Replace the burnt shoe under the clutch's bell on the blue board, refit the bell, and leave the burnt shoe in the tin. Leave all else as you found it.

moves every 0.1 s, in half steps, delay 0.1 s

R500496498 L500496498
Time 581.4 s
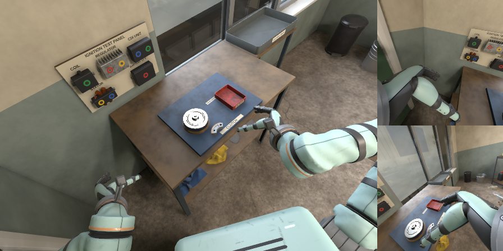C555 R535614326433556548563510577081t513490603i518589604m503590605e621597296 L442626290521566572598483488081t513510603i518411604m503410605e405631220

R501488496e499488494 L503488497e500486492
R504472493502500500500e504462480 L504472493502500500500e498450473
R504456491e508434467 L504454491e501424461
R504444491e507418459 L504442491e505416462
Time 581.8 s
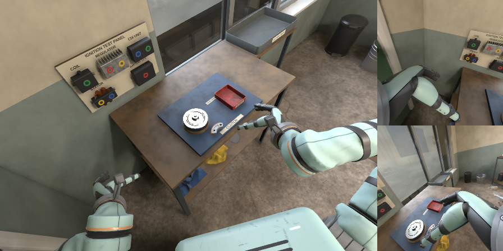C555 R535609326432555549563509577081t513490603i518589604m503590605e622590292 L443620289520565573598483488081t513510603i518411604m503410605e405620214

R503446495e505418458 L501446494e507426467
R502458498500500500500e500422461 L500456498e508442475
R500466502e498422463 L498466502500500500500e510458482
R498464502e494418460 L498466502e512490501
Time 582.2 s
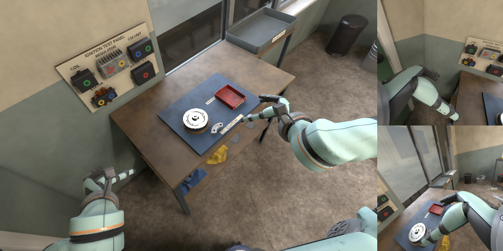C555 R535600325432555549563509577081t513490603i518589604m503590605e623577285 L443611289520565573598483488081t513510603i518411604m503410605e406607209

R498468500e489416459 L498470502e517526518
R500480502498500500500e483420464 L498484502498500500500e520542521
R500494502e485450476 L498498502e514534513
Le505518507
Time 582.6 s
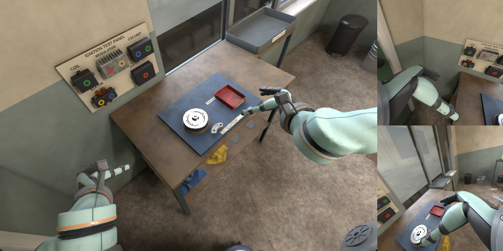C555 R535595326432555549563510577081t513490603i518589604m503590605e621556275 L443606289521566572598483488081t513510603i518411604m503410605e410610211

R500500500
hold
hold
B501499501
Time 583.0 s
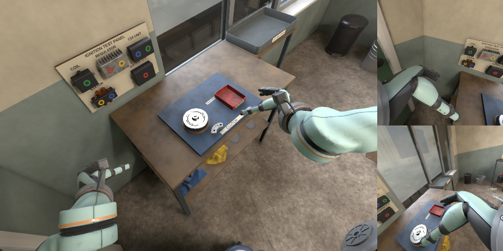C555 R534595326432556548563510577081t513490603i518589604m503590605e621557275 L442607290521566572598483488081t513510603i518411604m503410605e410611211

B505493503
B511483506
B518473511
B524464514
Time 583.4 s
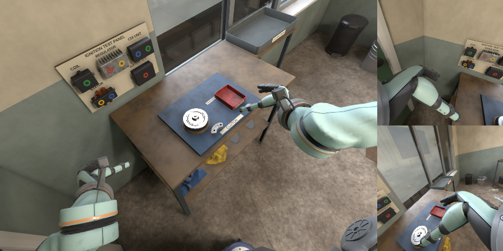C555 R534594332432556547562509578081t513490603i518589604m503590605e622557284 L443606294519566573598483490081t513510603i518411604m503410605e413611217

B528457517
L506496501500500500500 B532452519
B535449521
B536448521
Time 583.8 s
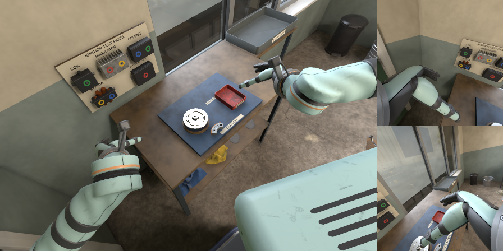C555 R536595356429556543557510582081t513490603i518589604m503590605e626557312 L448606312515566574598483495081t513510603i518411604m503410605e421611232

B535448521
B534450520
B531454518
B527460516
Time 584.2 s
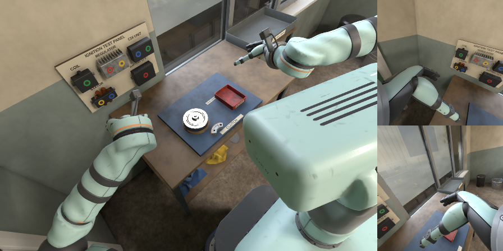C555 R535595380427556538552510585081t513490603i518589604m503590605e628557342 L449607331511566574598482501081t513510603i518411604m503410605e429611249

B522467513
B516476510
B509486506
hold
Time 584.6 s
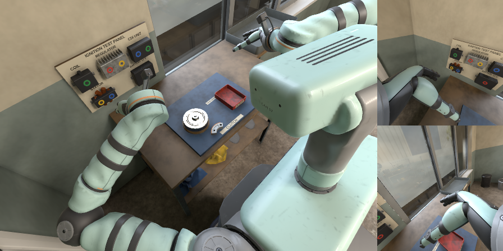C555 R536595393425556536549510587081t513490603i518589604m503590605e629557356 L451607341508566575598483504081t513510603i518411604m503410605e432610257

hold
L501496496
hold
hold
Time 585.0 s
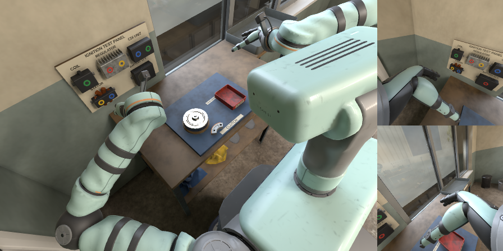C555 R535595392425556536549510587081t513490603i518589604m503590605e629557357 L451606340508566575598483504081t513510603i518411604m503410605e432610258

hold
hold
hold
hold
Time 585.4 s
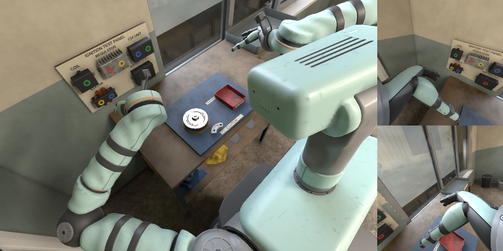C555 R535595392425556536549510587081t513490603i518589604m503590605e629557357 L451607341508566575598483504081t513510603i518411604m503410605e432610258

hold
E500504
E500523
E500553
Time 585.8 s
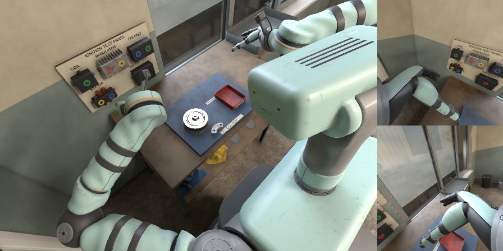C555 R535595392425556536549510587081t513490603i518589604m503590605e629557357 L451607341508566575598483504081t513510603i518411604m503410605e432611258

E500587
E499611
E499621
E499614
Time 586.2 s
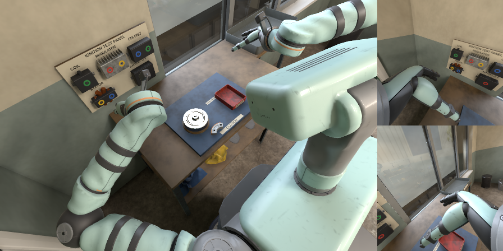C555 R535595392425556536549510587081t513490603i518589604m503590605e629557357 L451606341508566575598483504081t513510603i518411604m503410605e432611258

E500591
E500556
hold
hold
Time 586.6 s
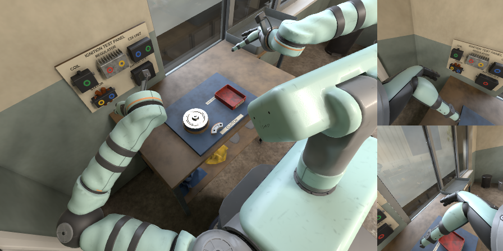C555 R535595392425556536549510587081t513490603i518589604m503590605e629557357 L451606341508566575598483504081t513510603i518411604m503410605e432610258

hold
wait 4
Li499500500m500506500
Li498500500m500528495
Li496500500m501547477
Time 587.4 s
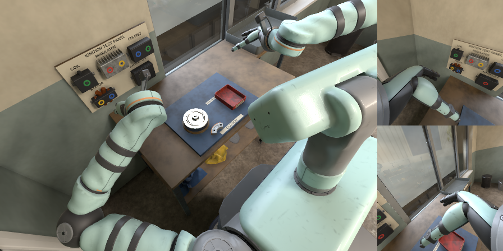C555 R535595392425556536549510587081t513490603i518589604m503590605e629557357 L451606341508566575598483504081t513510603i518411604m503412605e432611258

Li496500500m502544463
Lm503525466
hold
Lm500502493
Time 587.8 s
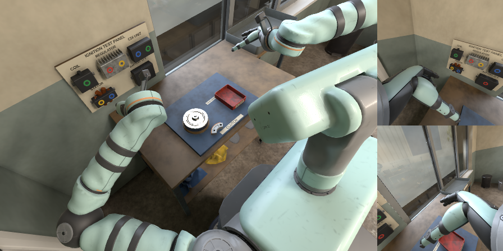C555 R535595392425556536549510587081t513490603i518589604m503590605e629557357 L451606341508566575598483504061t513510603i513412604m505462569e432610258

Lm500501495
hold
Ri499500500m500494500
Ri497500500m500472495 Lm500500499
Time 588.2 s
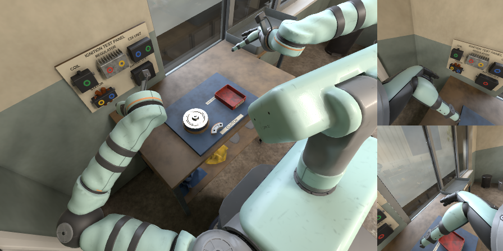C555 R535595392425556536549510587081t513490603i518589604m503589605e629557357 L451606341508566575598483504060t513511603i513412604m505464563e432610258

Ri496500500m501453477
Ri496500500m502456463
Rm503475466
hold
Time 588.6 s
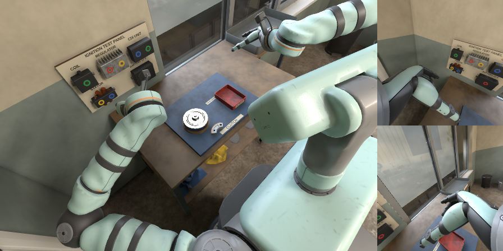C555 R535595392425556536549510587064t513490603i514589604m504545585e629557357 L451606341508566575598483504060t513511603i513412604m505464562e432610258

Rm500498493
Rm500499495
hold
R501500496497500503500
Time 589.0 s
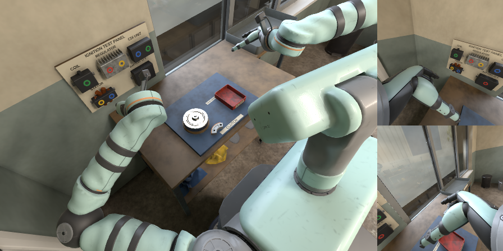C555 R535595392425556536549510587060t513489603i513588604m505537564e629557357 L451606341508566575598483504060t513511603i513412604m505464562e432610258

R498508495488500508500
R495520491475500514500e504512512
R493530484461500521500e509518514
R487536478450500529500e513528522
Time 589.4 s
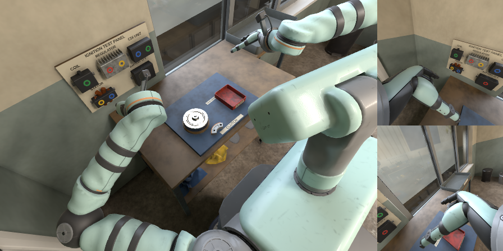C555 R534599391421554529548525584060t513489603i513588604m505536563e630560359 L451607341508566575598483504060t513511603i513412604m505464562e432611258

R482538469436504537500e516538530
R477536461422506544500e517548533
R471528454410510553500e520556536
R468512451396516560500e522566537
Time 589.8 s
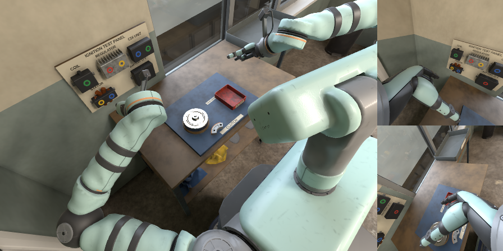C555 R528607383407536508534577555060t513489603i513588604m505536563e634571366 L451607341508566575598483504060t513511603i513412604m505464562e432611258

R467492453382520563500e522574537
R470474462371526565500e521584534
R475456481362530566500e519590529
R482446508352534564500
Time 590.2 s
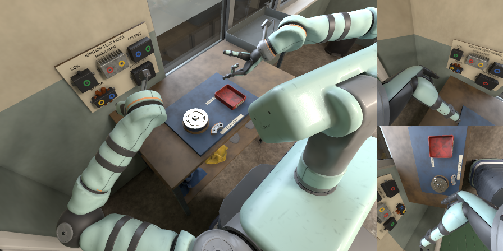C555 R521603374401495513491593466060t513489603i513588604m505536563e639588373 L451606341508566575598483504060t513511603i513412604m505464562e432611258

R492446538343536560500
R504458566337536558500
R514480589334536555500
R521514605333534547500
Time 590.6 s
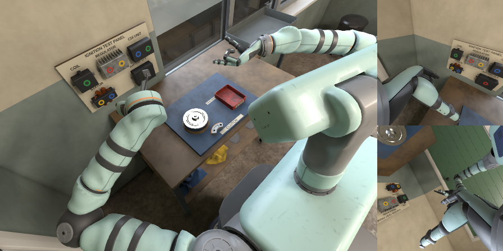C555 R520593387415493553448493415060t513489603i513588604m505536563e641611377 L451606341508566575598483504060t513511603i513412604m505464562e432610258

R522550606337532543500e491606496
R522582595341532538500e487610490
R519610576347528532500
R514628551357526525500
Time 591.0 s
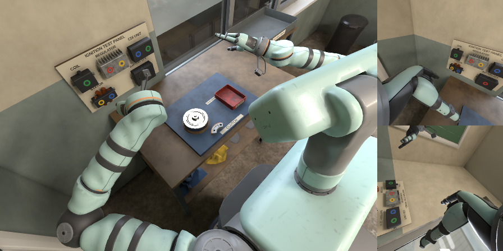C555 R525609409424540551452412498060t513489603i513588604m505536563e639633374 L451606341508566575598483504060t513511603i513412604m505464562e432610258

R508632523368522518500e480580479
R503626499381518513500e477574478
R499614480396514508500e478562478
R495598468412512506500e480550481
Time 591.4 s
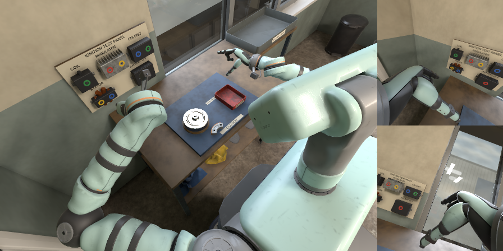C555 R526638412422562510469447579060t513489603i513588604m505536563e635649369 L451606341508566575598483504060t513511603i513412604m505464562e432610258

R495578464428508502500e481540484
R494556465444504499500e484528487
R497538471460502499500e488520491
R499522480477502499500
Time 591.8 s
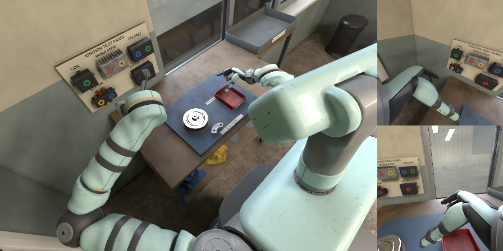C555 R525654404421558483474493596060t513489603i513588604m505536563e632656365 L451606341508566575598483504060t513511603i513412604m505464562e432610258

R499506491
R500498496498500499500
R501496498
hold
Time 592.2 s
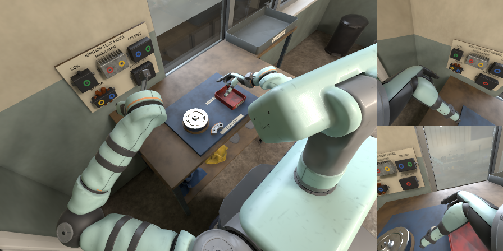C555 R525657402421557479475500597060t513489603i513588604m505536563e632656365 L451606341508566575598483504060t513511603i513412604m505464562e432610258

hold
hold
R501494498
R501492496
hold
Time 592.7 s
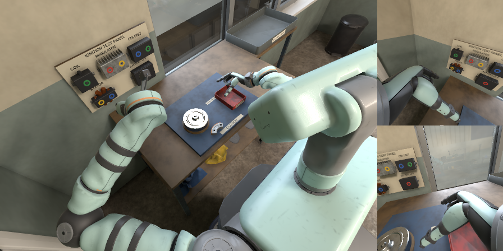C555 R525656402421557479475500597060t513489603i513588604m505536563e632656365 L451606341508566575598483504060t513511603i513412604m505464562e432610258

hold
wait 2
L501498498503496497500
L500500500508492490500
L501500503512488485500
